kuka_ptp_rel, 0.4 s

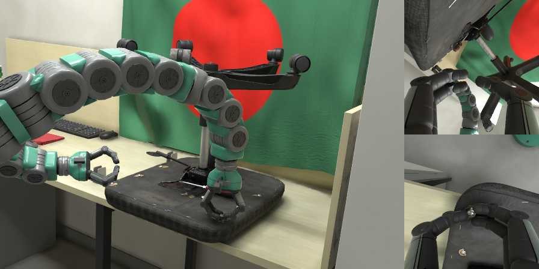R joints 25 20 5 12 -6 24 -129, 656 -585 71, 0 -1 -100, -13 99 -1, 4, tips 0 -13 129, 12 10 131, -12 6 130. L joints -9 17 -29 29 5 -30 -101, 681 -235 152, 58 -82 1, 58 42 70, 11, tips 0 15 130, 12 -13 131, -12 -14 131. Camera -406 -931 591, 90 36 -25, 39 -92 7

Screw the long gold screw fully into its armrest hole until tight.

R: PTP_REL {A1 -1.76, A2 0.15, A3 1.68, A4 -0.38, A5 -1.23, A6 0.30, A7 50.73}
R: GRIP(0.0)
R: SET_thumb({thumb_x 0.0, thumb_y 4.0, thumb_z -2.8})
R: SET_index({index_x 0.0, index_y -2.6, index_z -1.8})
R: SET_middle({middle_x 0.0, middle_y -2.6, middle_z -2.7})
L: GRIP(10.9)
